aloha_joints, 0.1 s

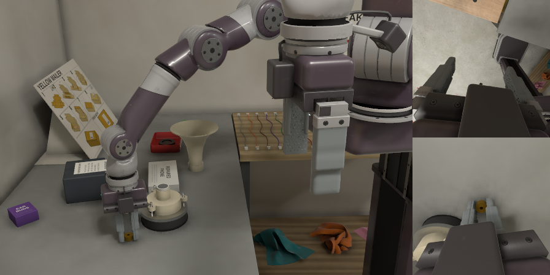R joints -23 81 15 41 1 42 -76, 538 19 837, 0 1 -100, 99 16 0, 21. L joints 51 -1 31 95 0 55 -51, 277 461 1195, -1 0 -100, 0 -100 0, 94. Torso joints 844. Base. Camera 429 900 1399, -8 -93 -36, -99 10 -3
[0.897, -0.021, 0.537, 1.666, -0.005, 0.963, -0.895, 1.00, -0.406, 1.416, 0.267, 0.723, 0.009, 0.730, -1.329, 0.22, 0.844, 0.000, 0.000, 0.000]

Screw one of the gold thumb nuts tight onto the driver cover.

[0.898, -0.022, 0.537, 1.667, -0.005, 0.963, -0.895, 1.00, -0.406, 1.403, 0.269, 0.732, 0.008, 0.734, -1.354, 0.15, 0.844, 0.000, 0.000, 0.000]
